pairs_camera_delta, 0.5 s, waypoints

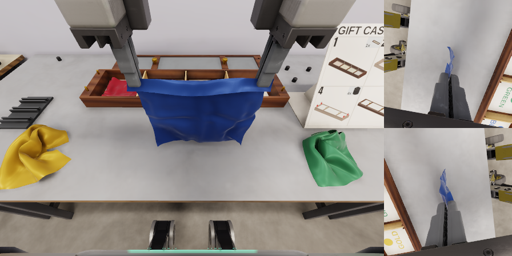R 123 -86 258, 0 61 79, 0 79 -61, 2. L -99 -86 258, 0 61 79, 1 -79 61, 2. Base. Head 0 52. Camera 412, 0 -61 -79

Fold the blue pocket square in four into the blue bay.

R: position x=+0 y=+37 z=-2 rotation rx=-0.1 ry=-0.2 rz=-0.2 grip=-1 | L: position x=+0 y=+37 z=-2 rotation rx=-0.1 ry=+0.0 rz=+0.0 grip=-1 | base forward=+0 left=+0 turn_left=+0.0
